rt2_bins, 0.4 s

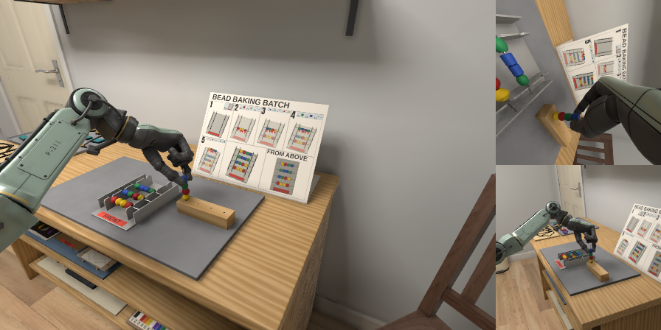R 601 -94 877, -10 -63 -77, 99 -16 0, 1, tips 19 42 149, 21 71 151, 8 53 82, -13 49 73. Base. Camera 90 -430 1208, 85 27 -45, 30 -95 1

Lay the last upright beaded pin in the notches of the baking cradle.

0 128 127 128 148 125 128 254 128 128 128 128 128 128 128 128 126 128 129 125 128 128 128
